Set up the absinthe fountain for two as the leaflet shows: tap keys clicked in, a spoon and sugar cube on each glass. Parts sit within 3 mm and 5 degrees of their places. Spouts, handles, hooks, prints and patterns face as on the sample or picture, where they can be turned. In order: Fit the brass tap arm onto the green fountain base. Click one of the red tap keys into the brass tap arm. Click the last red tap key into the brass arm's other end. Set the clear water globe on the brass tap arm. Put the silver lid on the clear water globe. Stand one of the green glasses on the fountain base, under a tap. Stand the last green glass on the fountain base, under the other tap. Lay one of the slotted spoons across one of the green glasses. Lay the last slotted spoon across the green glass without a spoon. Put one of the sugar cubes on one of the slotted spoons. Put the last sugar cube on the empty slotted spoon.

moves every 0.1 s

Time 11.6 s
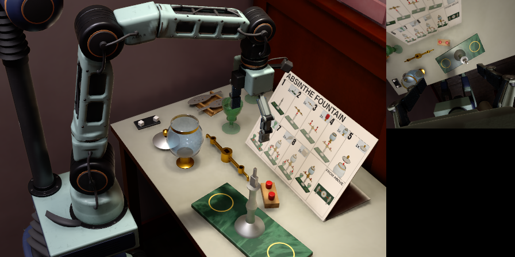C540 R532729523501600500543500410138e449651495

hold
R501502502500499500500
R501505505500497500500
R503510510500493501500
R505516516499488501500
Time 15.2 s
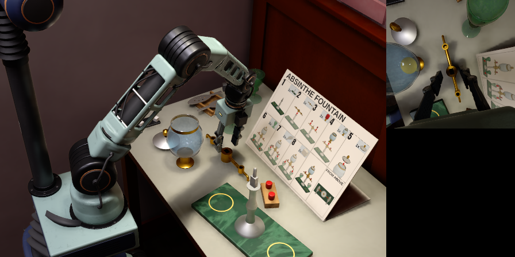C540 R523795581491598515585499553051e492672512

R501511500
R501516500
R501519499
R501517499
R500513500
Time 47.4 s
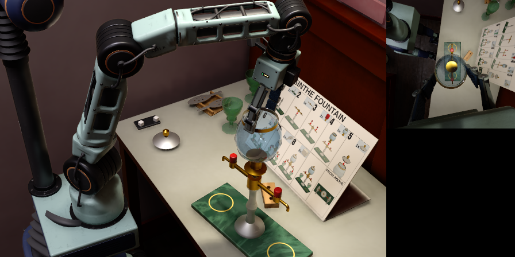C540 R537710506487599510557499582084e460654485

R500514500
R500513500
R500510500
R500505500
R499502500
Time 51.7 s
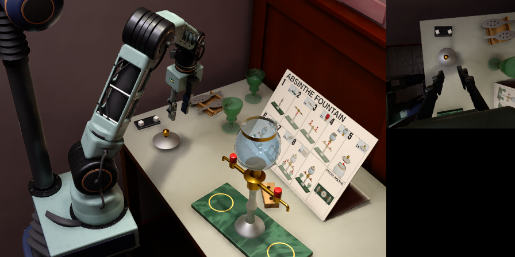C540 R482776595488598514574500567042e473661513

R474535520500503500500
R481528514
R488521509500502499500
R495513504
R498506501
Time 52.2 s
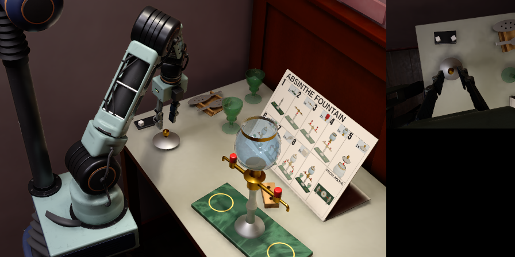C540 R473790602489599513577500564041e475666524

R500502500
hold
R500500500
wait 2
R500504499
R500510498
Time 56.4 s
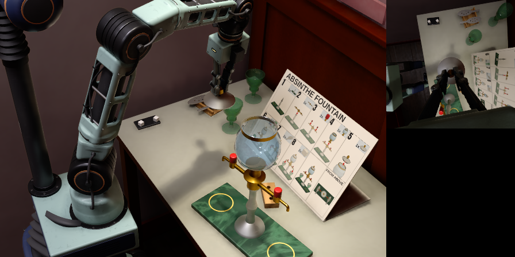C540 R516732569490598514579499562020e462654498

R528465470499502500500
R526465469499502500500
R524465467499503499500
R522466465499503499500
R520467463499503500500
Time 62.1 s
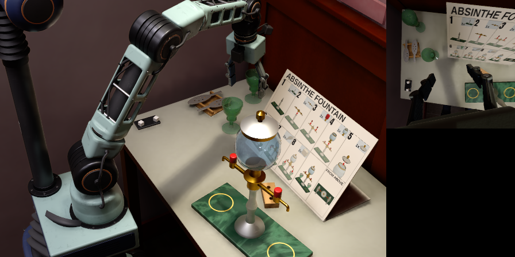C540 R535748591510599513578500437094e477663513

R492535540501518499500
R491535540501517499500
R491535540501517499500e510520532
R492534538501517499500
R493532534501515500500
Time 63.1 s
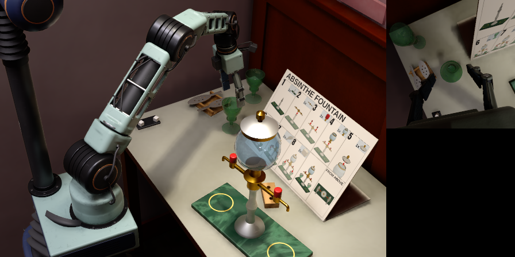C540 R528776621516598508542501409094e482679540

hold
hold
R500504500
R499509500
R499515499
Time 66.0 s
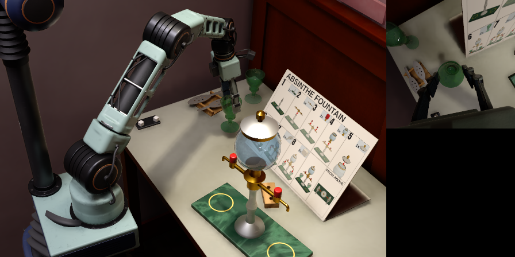C540 R526779613517598507533501406068e480676537

R485492454500516500500
R484494451499517500500
R483495450499518501500
R483495450499518501500
R483495449499518500500
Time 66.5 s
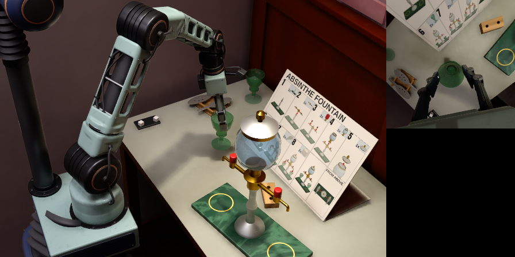C540 R517776586518598502502502400068e468662523

R483495450499517500500
R484496450499517500500
R486497449499518500500
R489498449499518500500
R494500449499517500500
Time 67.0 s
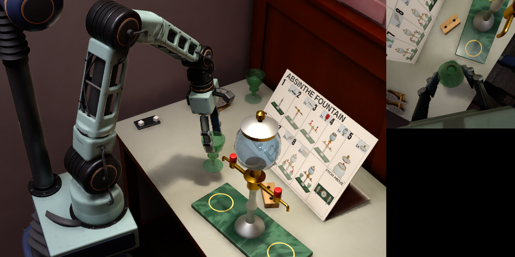C540 R511775559518598496469502405068e454654509

R500503448499516501500
R505505449499515501500
R509507452499514501500
R511507459499512501500
R510506470499509500500
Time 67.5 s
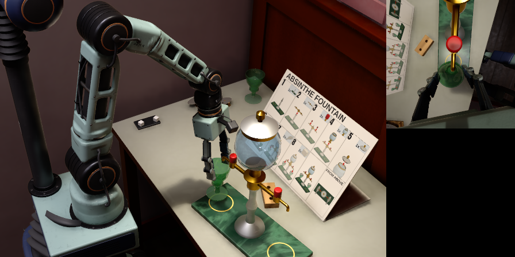C540 R515778534515599491446501416068e451652502

R508504481500505500500
R505502490500502500500
R502501495500501500500
hold
R500500500
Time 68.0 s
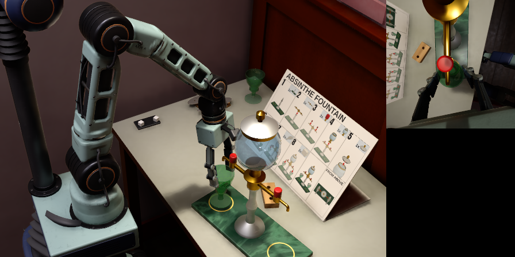C540 R517779530515599491443501418068e452652501

hold
hold
R500501500
R501502500
R501503500
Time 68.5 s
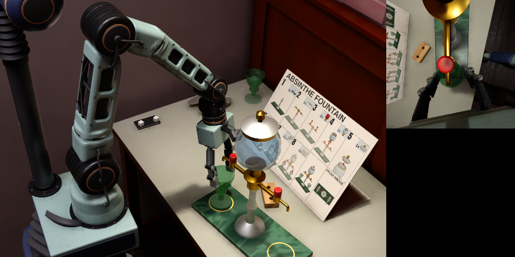C540 R517780530515599491443501418068e452652501

R501503500
R500503500
hold
R500501500
R500501500500500499517
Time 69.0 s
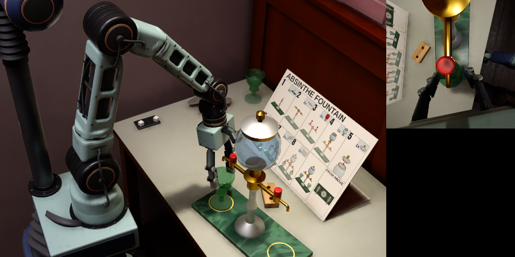C540 R518781530515598491443501418068e453652502

R500501500
hold
hold
hold
hold
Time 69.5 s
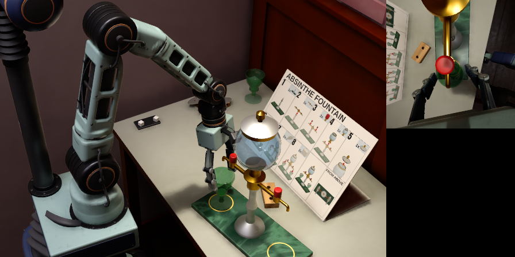C540 R518782530516598491443502418085e453652502

R495496503
R491492507
R486487512
R485484517
R492481528500497501500
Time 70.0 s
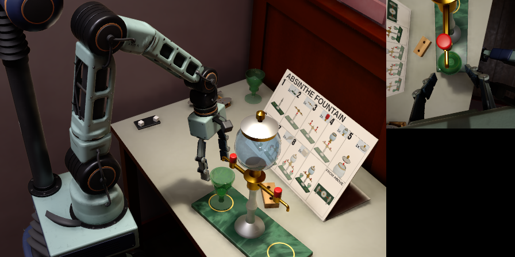C540 R511775536516598491443502418085e448651500

R503480538500495501500
R512481545500493500500
R516483547500492500500
R518486546500491500500
R518490541500491499500
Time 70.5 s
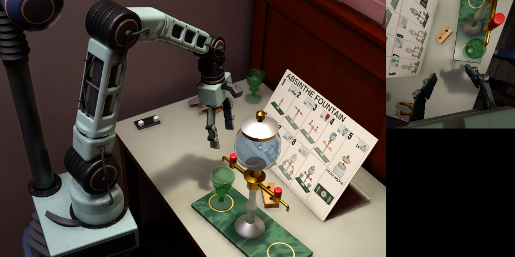C540 R518766560516598493456501410085e454653508

R514493530500493499500
R508496518500496499500
R504499508
hold
hold
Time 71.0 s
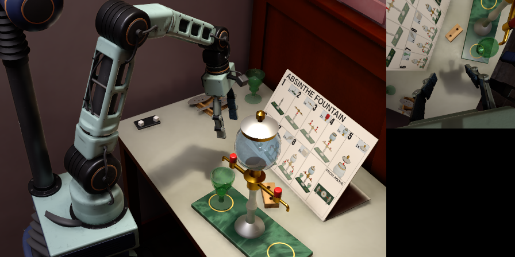C540 R521765567518598493460501408085e459655512

hold
hold
hold
B503504500
B507512500
B512521500
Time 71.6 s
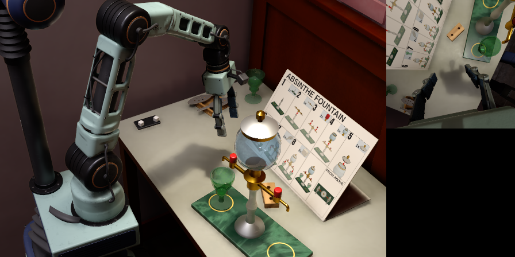C540 R521764570518598494460501408085e459655515

B516527500
B518529500
B518530500
B517528500
B514523500
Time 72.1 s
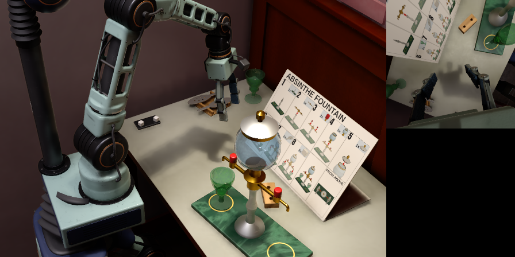C540 R523765589518598493460501408085e461655532

B509515500
B504507500
hold
hold
hold
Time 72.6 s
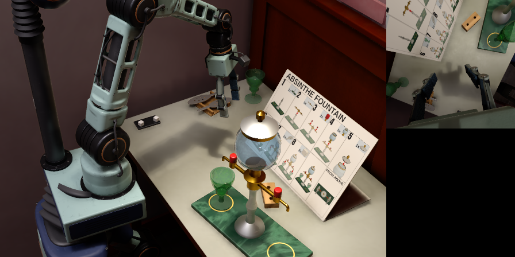C540 R524764592518598493460501408086e461655537

hold
R503499506500499500500
R506498514500496500500
R512498527499493499500
R517498538499490498500
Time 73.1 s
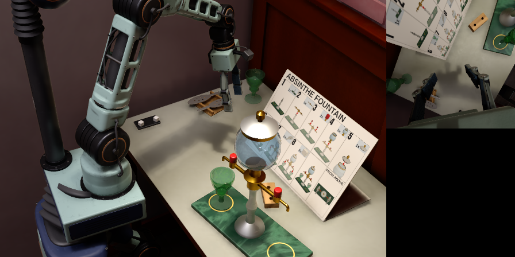C540 R527764600519598494467501406085e464657540

R520501548500486498500
R520503551500484497508
R520507551500483496500
R519509552500481496500
R519511551500481495500
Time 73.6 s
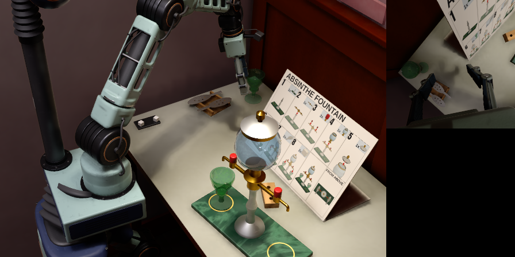C540 R537766628525597500498500400094e476668556

R519512551501481495500
R518512552501481496500
R518512552502481496500
R518512551502482496500
R517511546502483496500
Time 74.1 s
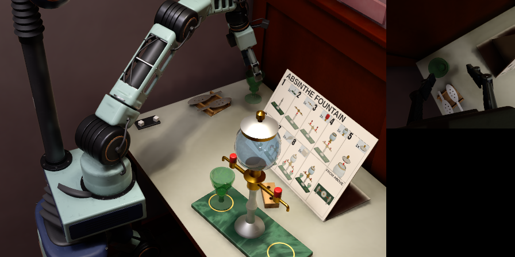C540 R546773655530595510531500405093e484685571

R513510537502487497500
R509509525502492497500
R505506513501495498500
R502504505
hold
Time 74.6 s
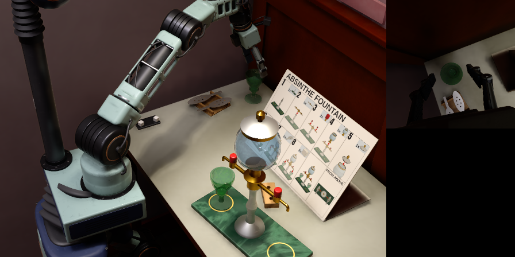C540 R549776664531594514542500409094e487695578

R500501501501500500500
hold
R500500500
R500500500
R500504500
R500508500
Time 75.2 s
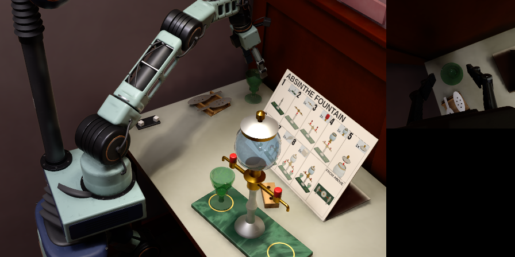C540 R549777664531594515542501409093e487695578

R499513500
R499516500
R500515500
R500510500
R500505500
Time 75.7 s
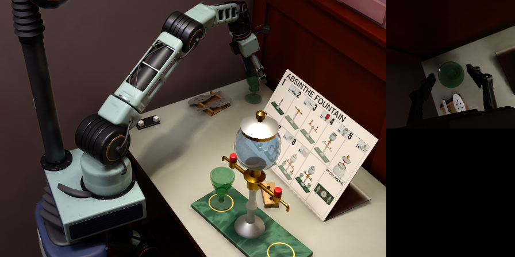C540 R549784664531594515542500409094e488697579

hold
hold
R500499500500500500472
hold
hold
hold
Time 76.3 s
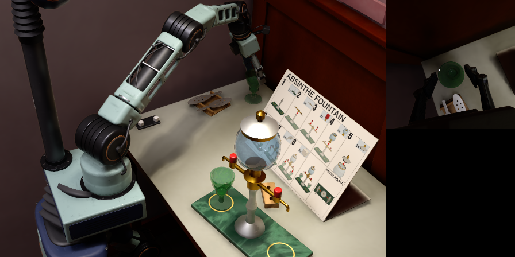C540 R549784665531594515542500409075e488697579

hold
R500500500501500500492
hold
R500500500500500500500
hold
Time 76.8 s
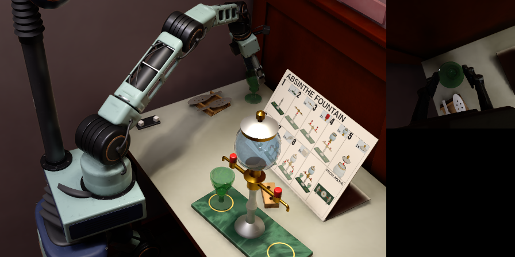C540 R549784664531594515542501409070e488697579

hold
hold
R500494500
R500486500
R500472499
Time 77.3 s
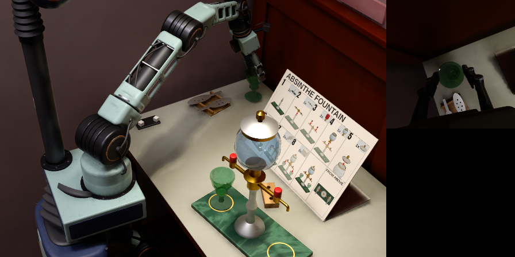C540 R549780664531594515542501409070e488696578

R499461496500499500500
R499453491499497501500
R499449484499496502500
R499452476499494503500e502476475
R498455468498492504500e503474470
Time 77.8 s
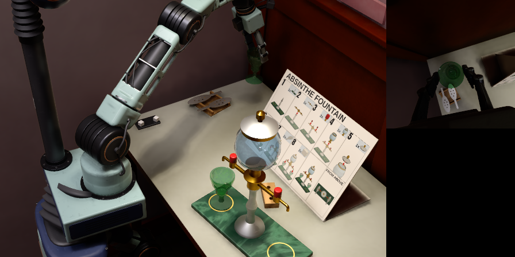C540 R549755656527595516549501413070e487685570

R498463461497490504500e501473467
R498469455497489505500
R498475451497488505500
R499480448496487505500
R500486447496486504500
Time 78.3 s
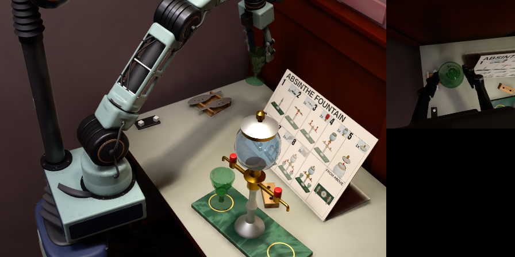C540 R548741630516597516568501426070e486671550

R501490446496486504500
R502494444496487504500
R503496444496487503500
R504498445497487502500
R505500445497486502500
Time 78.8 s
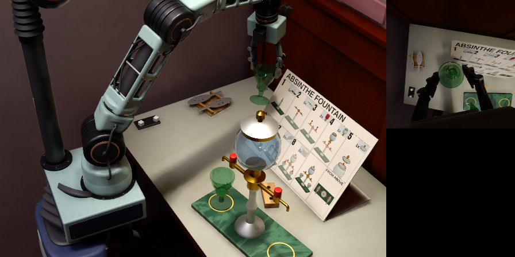C540 R550739601508599513584500446070e482663532

R506502445497487502500
R508503445497487501500
R509504446498487500500
R510505446499487500500
R511507446499488501500
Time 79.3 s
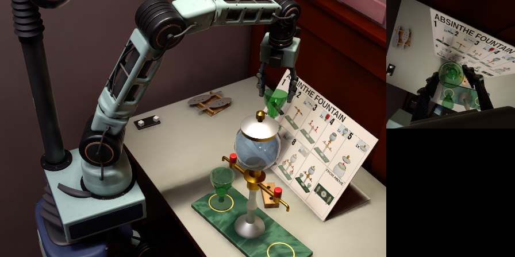C540 R556741571504599512595500468070e478659520

R511507447500488500500e500501479
R512508447500487500500e502502478
R513509446500488500500
R513510448501488500500
R514511448502488499500
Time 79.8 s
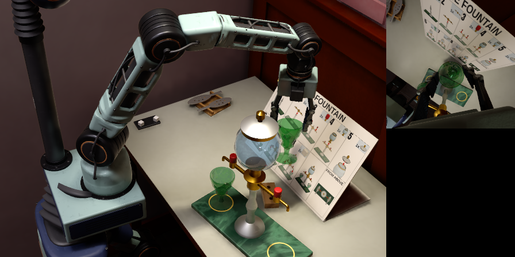C540 R564746542502599514600500491070e480660509

R514511448502488499500
R514512449502488500500
R514513449502489500500
R513514449503489500500
R512515449503488500500
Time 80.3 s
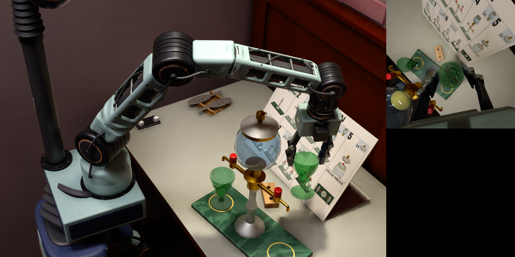C540 R571753517498598519599500510070e487666496

R512516449503488500500
R511518449504488501500
R509519451504489501500
R504523452504489501500
R496525455504489501500
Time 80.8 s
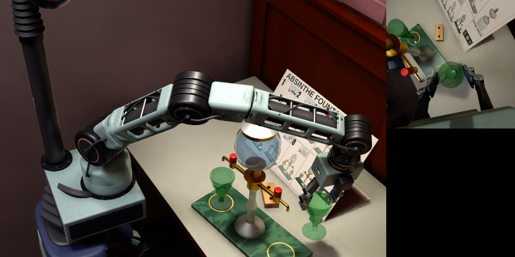C540 R576765487491596526594500534070e497681481

R485526465505490501500
R475525478504493501500
R466522494502496501500e480492486
R462519505502498501500
R468512509
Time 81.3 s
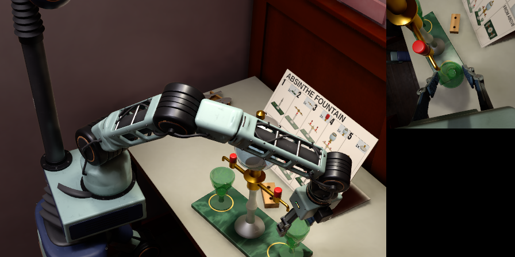C540 R561778481487594531590499543070e490682471

R479506508
R489503506
R495501503
hold
hold
hold
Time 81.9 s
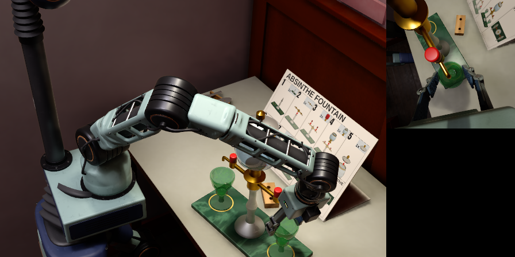C540 R556779483486594531590499543070e486678472

R501502501500501501500
R501504501
R501503501
R501501500
R500501500
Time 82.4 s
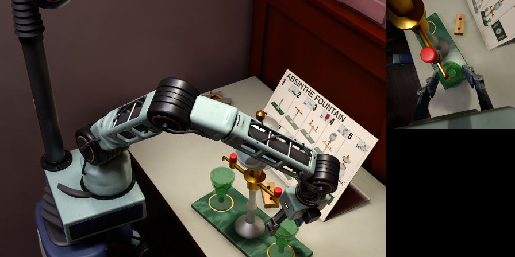C540 R557780483485594531591500542070e487679472

R500502500500500500515
hold
hold
hold
hold
hold
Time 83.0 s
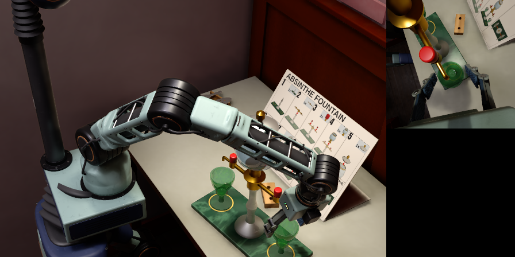C540 R557781483485594531591500542085e488679471

R502496495
R504492489
R508487482
R512482478
R518480481499497499500
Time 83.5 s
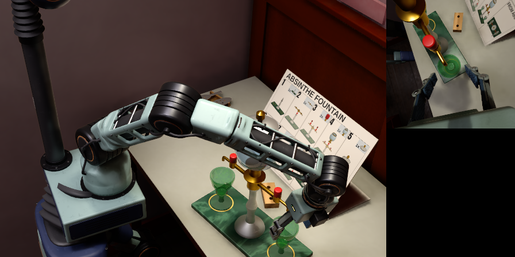C540 R560775476486594531591500542085e489681470

R523482489498494499500
R527487507496490498500
R528494524495487498500
R525498539495485497500
R520503547495485496500
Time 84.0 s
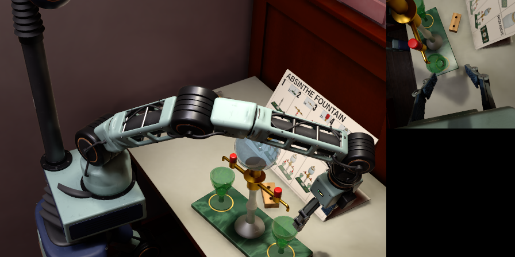C540 R574769483484596522581500559085e499686477

R514504551496485496500
R510504554496485496500
R504505553497485496500
R499505553497486496460
R495504553497487496460
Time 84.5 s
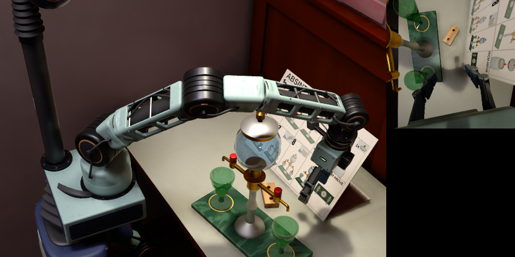C540 R577772511486598510561500579084e503682490

R491503554498487496460
R487502552499487496460
R484502552499488497460
R483502551499488497471
R482502550499488497500
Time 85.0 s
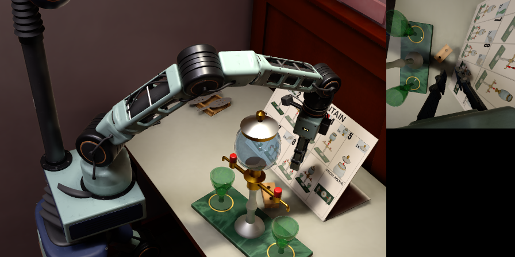C540 R569773540491600504541500591020e500676502

R479502550499489497500
R479502550499489497500e498494517
R479503550500489498500e500497517
R479503549500489498500e500498520
R478503549500489498500
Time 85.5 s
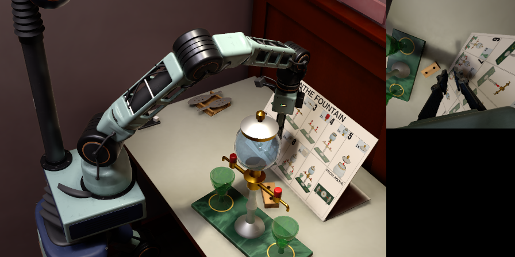C540 R558775567496600501521500598020e499673513

R478503549500490497500
R478504549500490497500
R479504550500489498500
R480505549500489498500
R481506550501490498500
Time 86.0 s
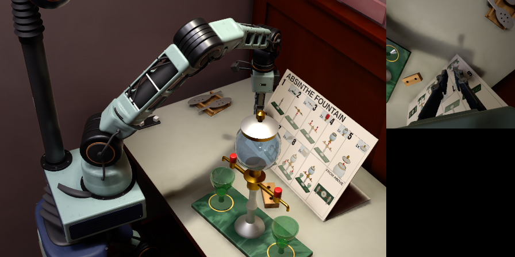C540 R545777594500600499501501600020e499674527

R481506550501490498500
R481507550501489498500
R482508551501489498500
R483508551501490497500
R484509551501490497500
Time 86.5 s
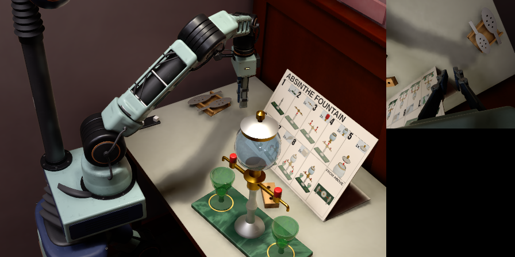C540 R535781621504600501481500598020e501681544

R484510551501489498500
R485512550501489498500
R485512551502489498500
R486513550502490498500
R487515550502490498500
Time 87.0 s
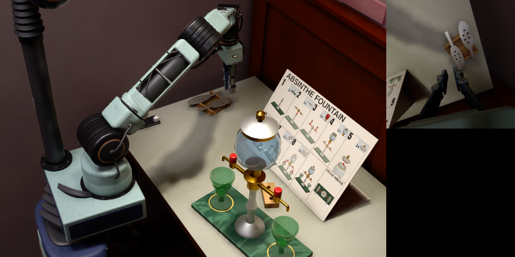C540 R526787648507600503462500592020e499694565

R488518548502490498500
R489520543501491498500
R492519531501493498500
R496517519502496498500
R499511509
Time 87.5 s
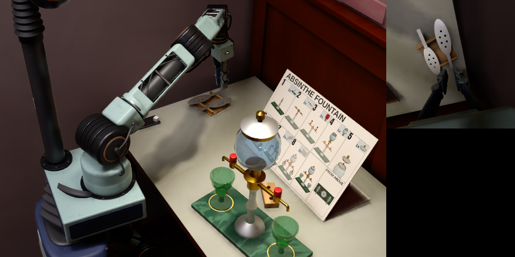C540 R520797668509599505449500586020e494709580

R500506504
hold
R501500499500500500500
R500500499
hold
